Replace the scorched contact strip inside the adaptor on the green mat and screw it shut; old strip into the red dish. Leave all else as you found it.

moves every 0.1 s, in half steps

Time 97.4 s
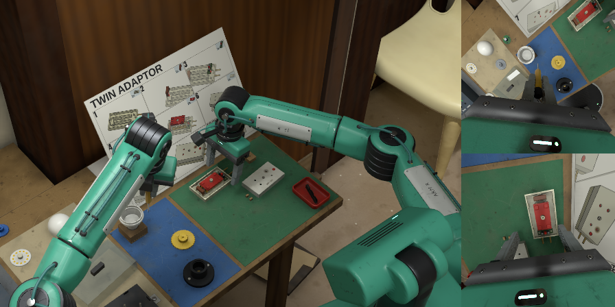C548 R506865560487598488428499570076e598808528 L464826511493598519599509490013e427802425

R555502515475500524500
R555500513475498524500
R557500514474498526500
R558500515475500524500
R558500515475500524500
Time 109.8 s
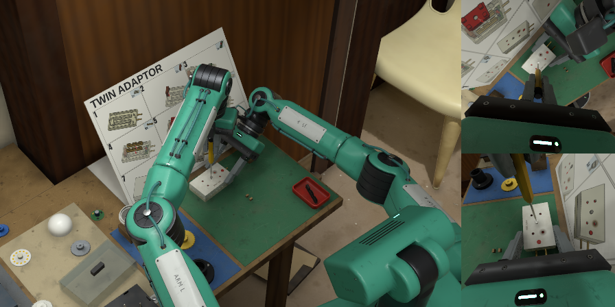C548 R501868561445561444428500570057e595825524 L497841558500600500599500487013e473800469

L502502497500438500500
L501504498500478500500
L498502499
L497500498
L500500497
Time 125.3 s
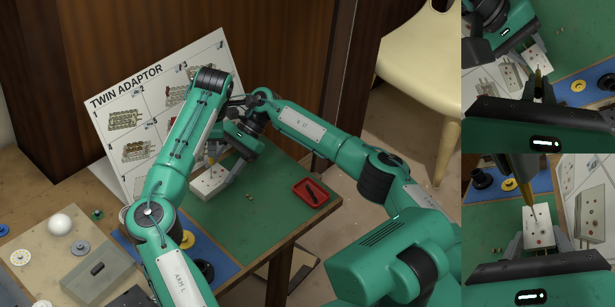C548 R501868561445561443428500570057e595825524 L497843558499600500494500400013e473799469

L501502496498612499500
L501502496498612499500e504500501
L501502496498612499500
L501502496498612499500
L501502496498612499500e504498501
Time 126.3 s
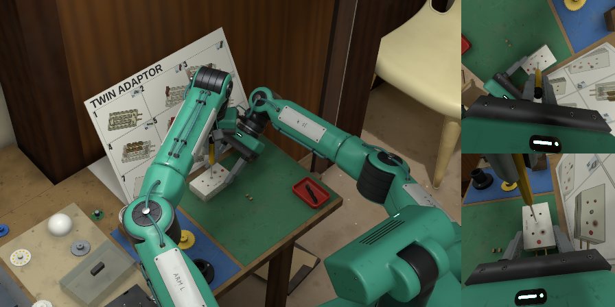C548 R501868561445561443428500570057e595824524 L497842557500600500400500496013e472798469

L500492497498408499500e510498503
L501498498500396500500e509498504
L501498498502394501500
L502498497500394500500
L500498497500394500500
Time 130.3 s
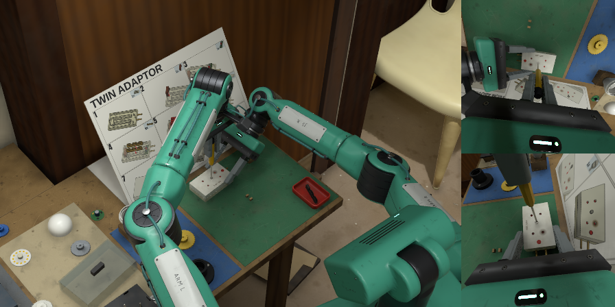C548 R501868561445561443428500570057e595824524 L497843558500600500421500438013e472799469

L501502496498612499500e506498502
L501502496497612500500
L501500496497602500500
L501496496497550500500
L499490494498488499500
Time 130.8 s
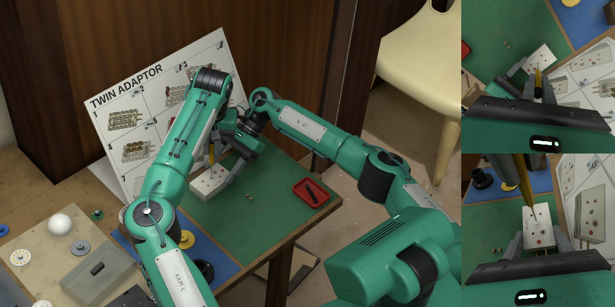C548 R501868561445561443428500570057e595824524 L497843558500600500400500507013e472799469

L501490496498438499500
L502492497500408500500e509496504
L502498497500396500500e508496506
L500498497500394500500
L498500499500394500500
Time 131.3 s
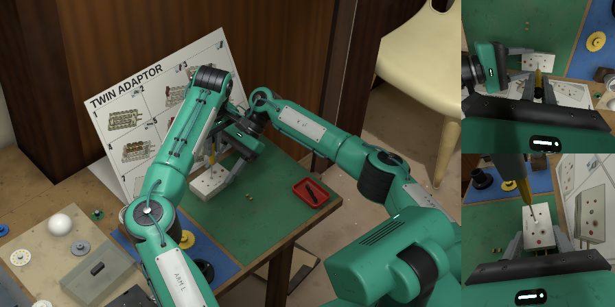C548 R501868561445561443428500570057e595824524 L498842557500600499431500427013e472798469

L501498498500392500500
L501498498500392500500e509502504
L501498498500394500500
L498498499502394501500
L498500499500394500500e508502503
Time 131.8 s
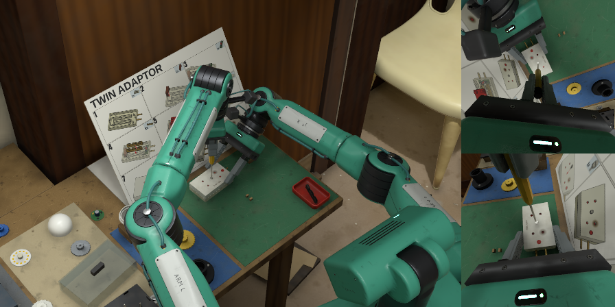C548 R501868561445561443428500570057e595824524 L498842558500600500524500403013e473799469

L500498497500394500500
L501498498500394500500
L501500498500392500500
Re485500497 L498498499500392500500e508502503
L500498497500394500500
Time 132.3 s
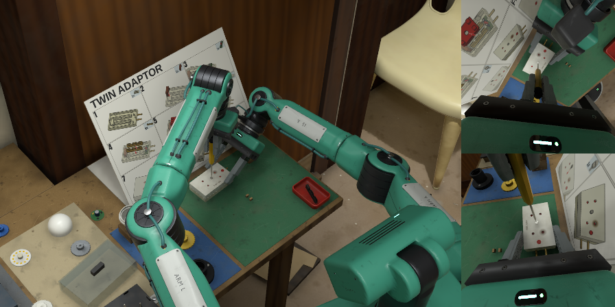C548 R501868561445561443428500570057e595824524 L497842558500600500595500469013e473800469

L500498497501402498500
L501504498501438498500
L501504498500478500500
L497502498500496500500
L495500496
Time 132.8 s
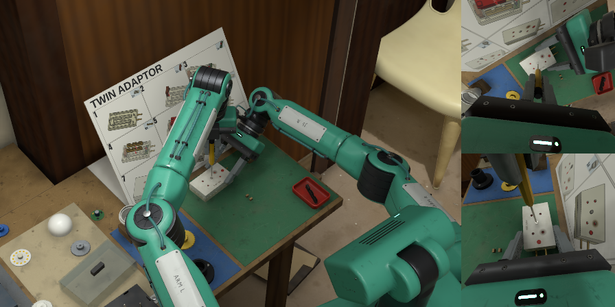C548 R501868561445561443428500570057e595824524 L497843558500600500600500506013e473801469

L500500497
L504500498
L504500498
L500502497500500500500
hold
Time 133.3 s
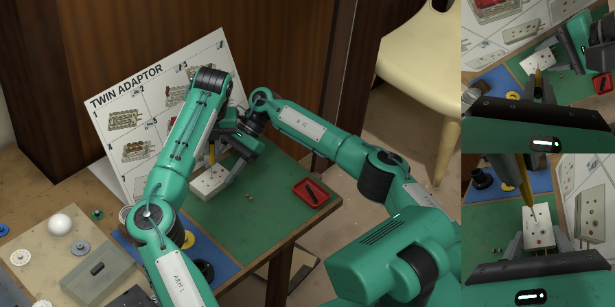C548 R501868561445561443428500570057e595824524 L497843558500600500600500506013e473801469

hold
Re488498496 L500502497500546500500e506494502
Re489510492 L501502498500592500500
L501502498500610500500
L502502497500612500500
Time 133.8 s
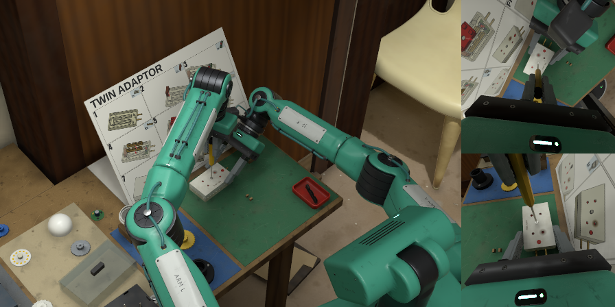C548 R501868561445561443428500570057e594825524 L497843558500600500583500445013e473800469

L501502496500612500500
L501502496500612500500e503494502
L501502496500612500500
L501502496500614500500
L501502496497612500500
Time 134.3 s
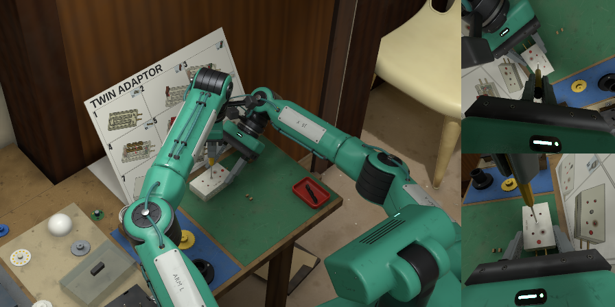C548 R501868561445561443428500570057e594824523 L497843558500600501493501400013e472799469

L501502496497612500500
Re490500497 L501502496497612500500e508496503
L501502496498612499500
L501502496498610499500
L501502496497612500500
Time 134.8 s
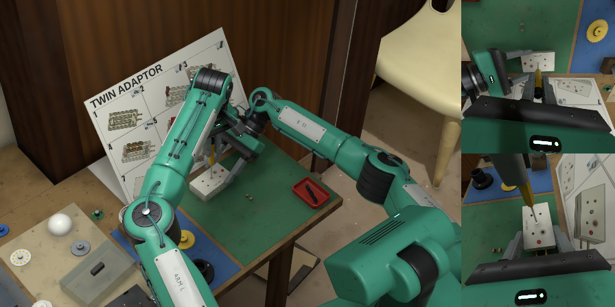C548 R501868561445561443428500570057e594824524 L497843558500600501410500456013e472799469

Re488500496 L501502496497612500500e508498503
L498500496498600499500
L498496496498550499500
L501490496497490500500
L502490497499438502500
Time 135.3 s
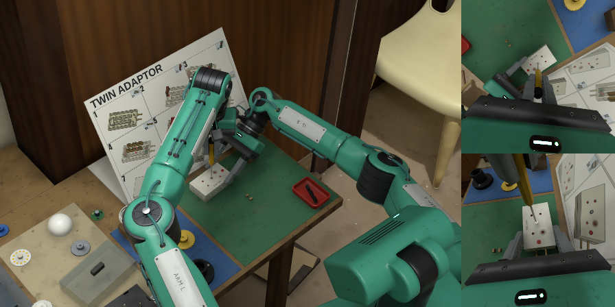C548 R501868561445561443428500570057e595824524 L497842557500600500400500496013e472798469

L502492497500408500500
L500498497500396500500e508500503
L500498497500394500500
L501498498500394500500
L501498498500394500500e507502500
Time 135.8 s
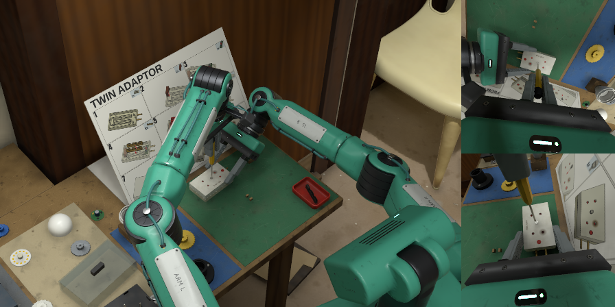C548 R501868561445561443428500570057e595824524 L498842557500600499447500415013e472799469

L501498498500392500500
L500498500500392500500
L500500500500394500500
L500500497500394500500e506500502
L500498497500394500500
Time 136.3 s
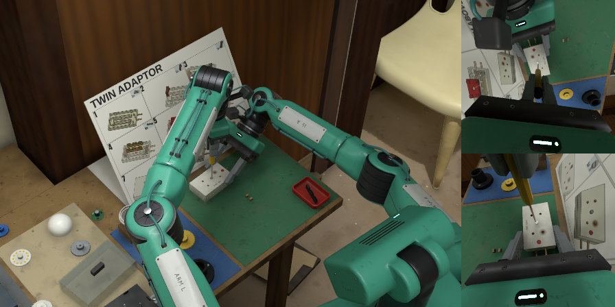C548 R501868561445561443428500570057e595824524 L498842558500600500543500410013e473799469

L498498499500394500500
L500498500500394500500
L500498497500394500500e506500502
L500498497500392500500
L500500497500400500500
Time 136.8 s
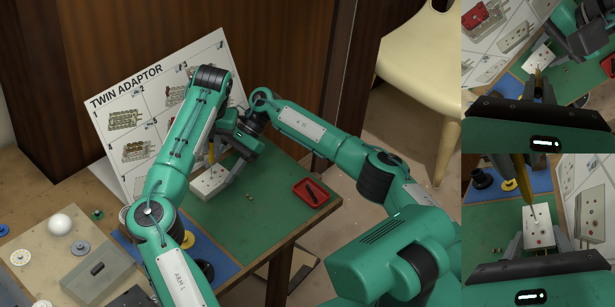C548 R501868561445561443428500570057e594824524 L497842558500600499598500478013e473799469

L501504498500438500500
L502504497500478500500
L500502497
L494500498
L498500499
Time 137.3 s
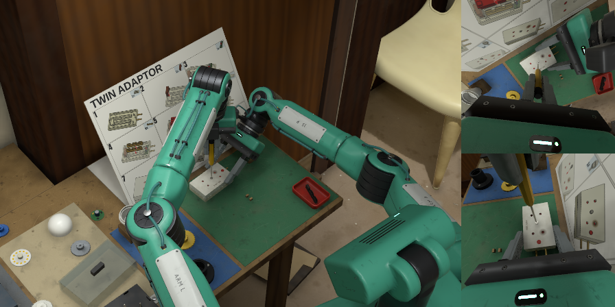C548 R501868561445561443428500570057e594824524 L497843558501600499600499506013e473801469

L504500498502500501500
L504502498
L500502497
hold
hold
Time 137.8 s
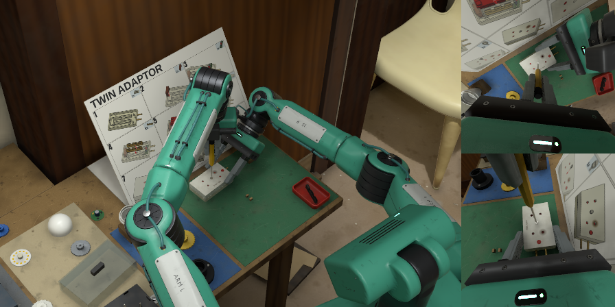C548 R501868561445561443428500570057e594824524 L497843558500600500600500506013e473801469

hold
L500502497500546500500
L500502497500592500500
Re490500497 L501502498500610500500e506494502
L501502498500612500500
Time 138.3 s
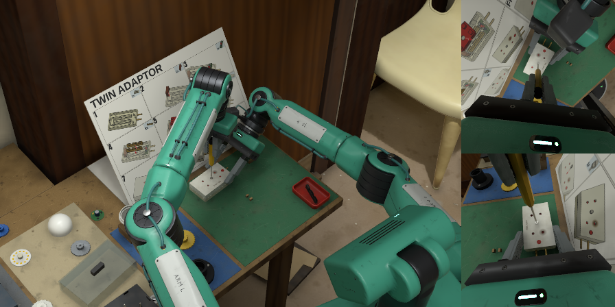C548 R501868561445561443428500570057e594824524 L497843558500600500583500445013e473800469

L502502497500612500500
L502502497500612500500
L501502496500612500500e503498502
L501502496498612499500
L501502496498612499500
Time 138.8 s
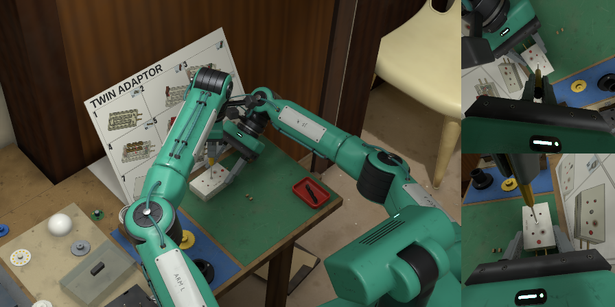C548 R501868561445561443428500570057e595824524 L497843558500600500494500400013e472799469

L501502496500612500500
L501502496500612500500e503496502
L501502496498612499500
L501502496497612500500
L501502496497612500500
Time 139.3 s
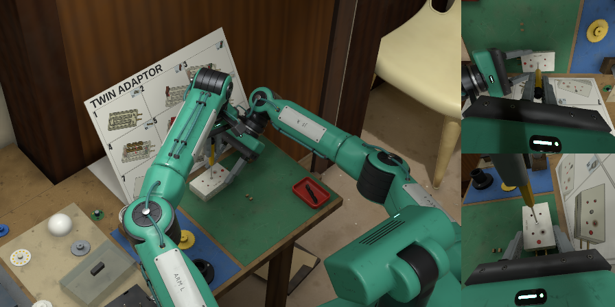C548 R501868561445561443428500570057e595824524 L497843558499600501410500456013e472799469

L501502496497612500500e507498500
L499500494498602499500
L501496496498550499500
L501490496497488500500
L501490496497438500500
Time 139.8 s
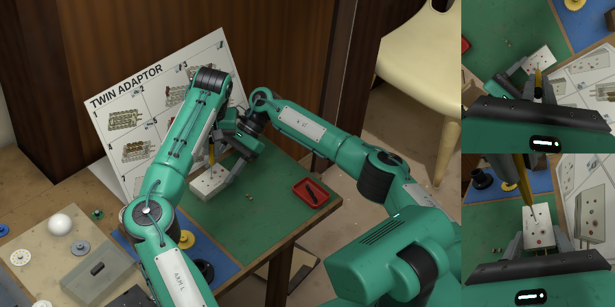C548 R501868561445561443428500570057e595824524 L497843557500600500400500502013e472798469

L501494498500408500500
L501498498500396500500e507500500
L501498498500394500500
L500498497500394500500
L500500497500394500500
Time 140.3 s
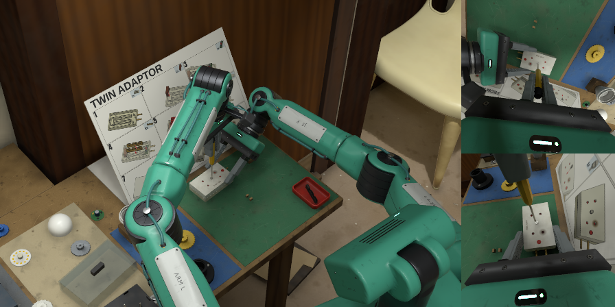C548 R501868561445561443428500570057e594824524 L498842557500600500447500415013e472799469

L501498498500394500500e507500500
L501498498500394500500
L498498499500394500500
L498498499500392500500
L501498498500392500500e507500500
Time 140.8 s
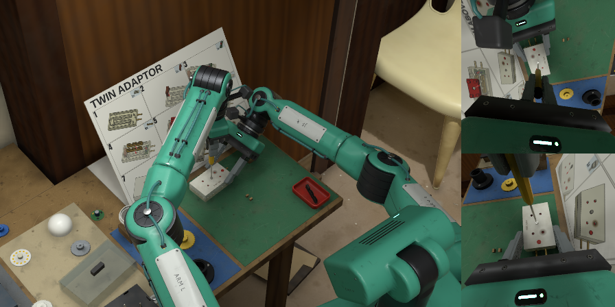C548 R501868561445561443428500570057e595824524 L498842558500600499544499410013e473799469

L501498498500394500500
L500498497500394500500
L500500497500392500500
L498498499500392500500e509500504
L498500499500402500500
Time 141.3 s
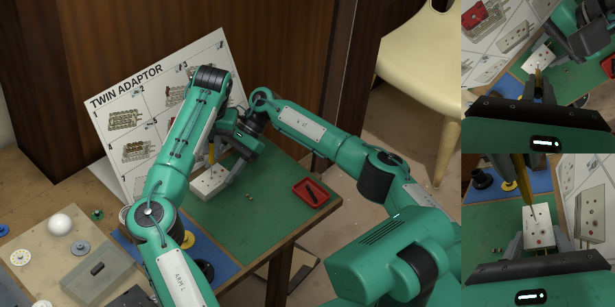C548 R501868561445561443428500570057e595824524 L497842558500600499598500479013e473800469

L501502498500438500500
L502504497
L500502497
L495500496502500501500
L500500497
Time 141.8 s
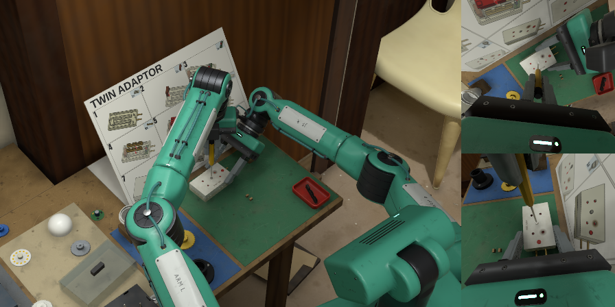C548 R501868561445561443428500570057e595824524 L497843558500600500600500506013e473800469

L504500498
L504502498500500500500
L500502497
hold
hold
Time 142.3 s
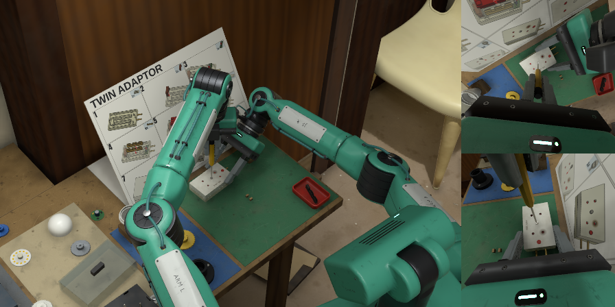C548 R501868561445561443428500570057e595824524 L497843558500600500600500506013e473801469

hold
L500502497500546500500
L500502497500594500500
L501502498500612500500e508498503
L502502497500612500500
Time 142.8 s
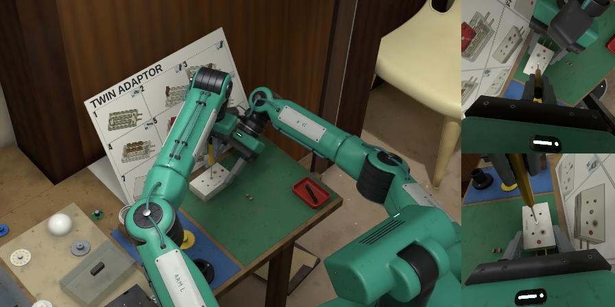C548 R501868561445561443428500570057e594824524 L497843558500600500583500445013e473800469

L502502497500612500500
L502502497500612500500e506498502
L502502497498612499500
L501502496498614499500
L501502496500612500500
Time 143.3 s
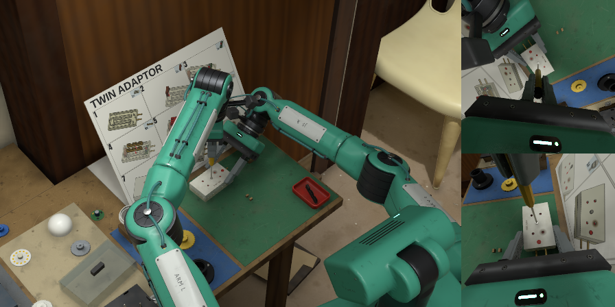C548 R501868561445561443428500570057e595824524 L498843558499600500494500400013e473800469

Re485500497 L501502496498612499500e503498502
L501502496498612499500
L501502496498612499500
L501502496498614499500
L501502496498614499500e506498502
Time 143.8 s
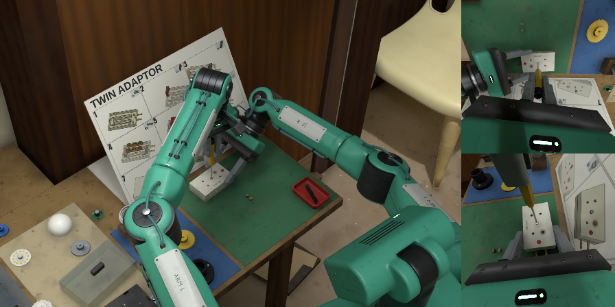C548 R501868561445561443428500570057e595824524 L497843558500600500410500456013e472799469

L501502496498612499500
L501500496497602500500
L501496496499550502500
L501490496498490499500
L501490496498440499500e511492505
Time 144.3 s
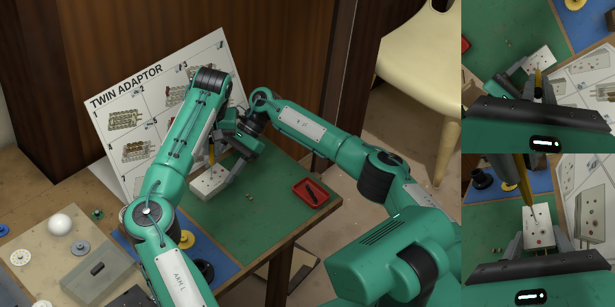C548 R501868561445561443428500570057e595824524 L497843557500600500400500496013e472799469

L502494497500408500500
L501496498500396500500
L500498497500394500500
L500498497500394500500e506500502
L501498498500394500500
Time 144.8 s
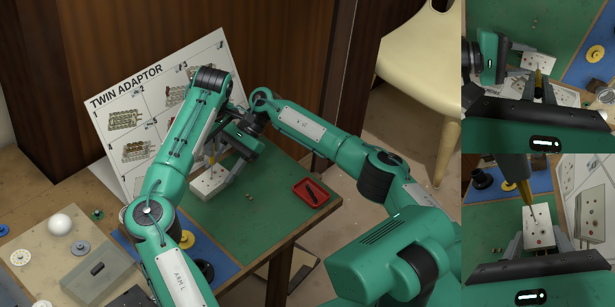C548 R501868561445561443428500570057e595824524 L498842557500600500439500421013e472798469

L501498498500394500500
L501500498500394500500
L498498499500394500500e509504504
L500500497500394500500
L500498497500392500500
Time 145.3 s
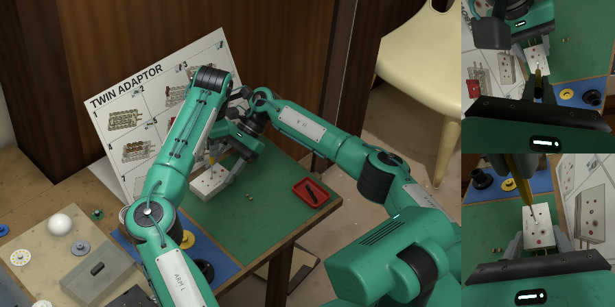C548 R501868561445561443428500570057e595824524 L498842558500600500543500410013e473799469

L498498499500392500500e509502504
L500498500500394500500
L501498498500394500500
Re486502495 L500500497500392500500e506502502
L500500497500400500500
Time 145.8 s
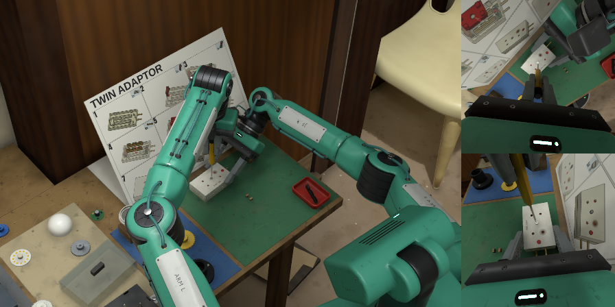C548 R501868561445561443428500570057e595824524 L497842558500600499599500488013e473800469

L500500497500438500500
L501504498
L498504499
L497502498502500501500
L500500497
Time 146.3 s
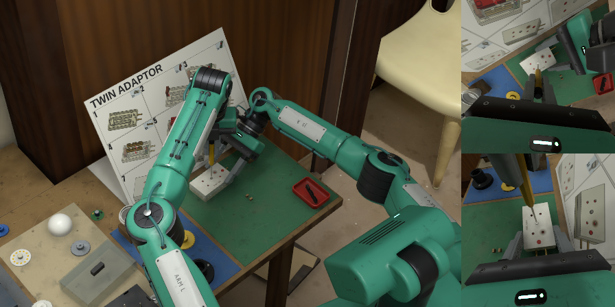C548 R501868561445561443428500570057e595824524 L497843558500600500600500506013e473801469

L504500498
L502500497500500500500
L500502497
hold
hold
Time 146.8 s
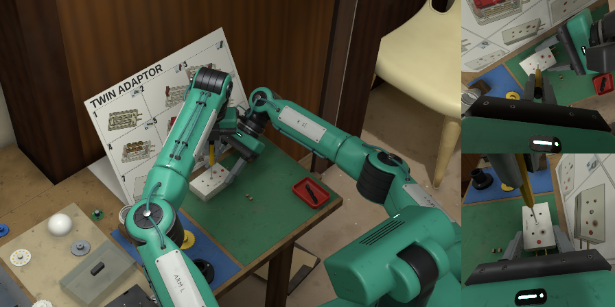C548 R501868561445561443428500570057e595824524 L497843558500600500600500506013e473801469

L500502497500546500500
L500502497500592500500
L501502496500610500500e508494503
L502502497500612500500
L502502497499614502500
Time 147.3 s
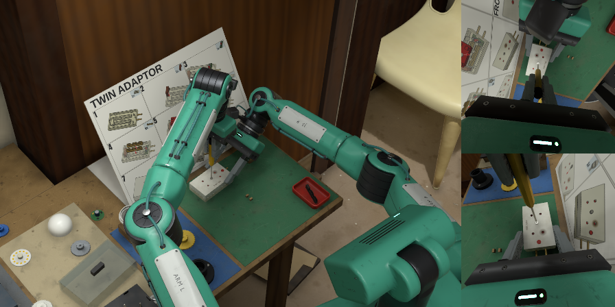C548 R501868561445561443428500570057e594824524 L497844558500600500570500429013e472800469

L502502497499612502500
L501502496498612499500e506498502
L501502496498612499500
L501502496498612499500
L501502496500612500500
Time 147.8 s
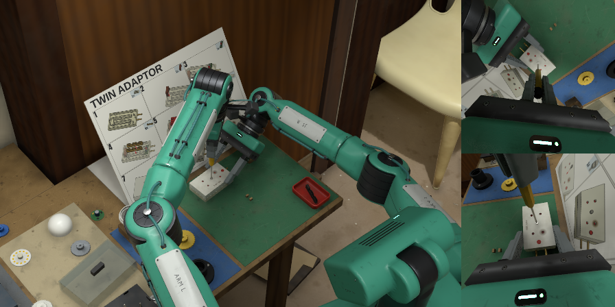C548 R501868561445561443428500570057e595825524 L498844558500600500483500401013e472799469

L501502496500612500500e503500502
L501502496498612499500
L501502496497612500500
L501502496499612502500e508496506
L500502497497612500500
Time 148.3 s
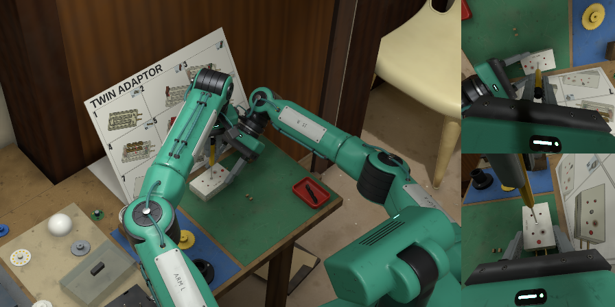C548 R501868561445561443428500570057e595824524 L498844558499600501406500466013e472798469

L498500496498602499500
L501496496498550499500
L501490496500490500500
L502490497497438500500
L501492498498408499500e512498504
